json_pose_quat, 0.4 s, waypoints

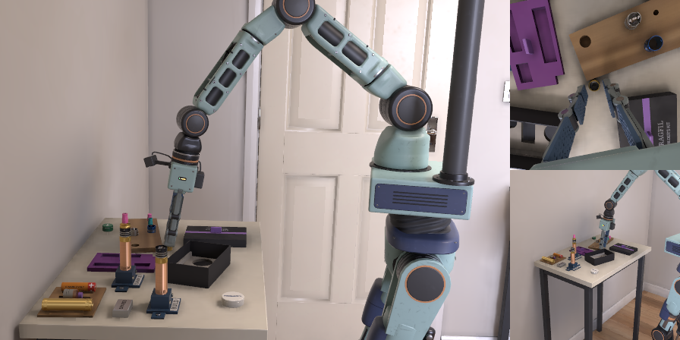R 560 180 39, 17 5 -98, 31 -95 0, 31. Base. Camera 104 1507 498, 18 -96 -21, -98 -20 3
{"arm": {"position": [0.560, 0.180, 0.039], "rotation": [0.012, -0.984, -0.158, -0.086], "gripper": 0.031}, "base": [0.000, 0.000, 0.000]}

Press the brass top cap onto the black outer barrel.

{"arm": {"position": [0.560, 0.181, 0.024], "rotation": [0.013, -0.983, -0.158, -0.088]}}
